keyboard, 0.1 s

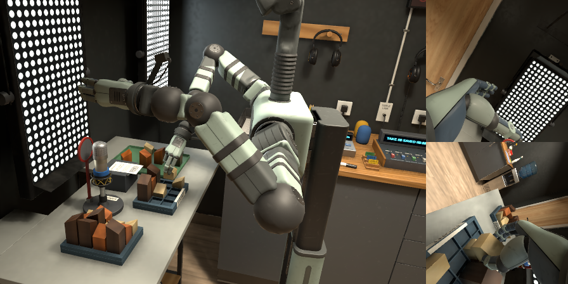R -116 579 1122, -32 95 3, -22 -4 -98, 33, tips 13 16 104, 20 62 105, 5 62 105, -8 36 46. L -224 196 776, -36 9 93, 93 3 36, 81, tips 13 10 103, 18 -89 104, 3 -89 105, -11 -90 102. Base. Camera 710, 3 38 92, 100 -7 0

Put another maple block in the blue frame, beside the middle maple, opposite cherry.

R> d2 f5 s6 i1 x15
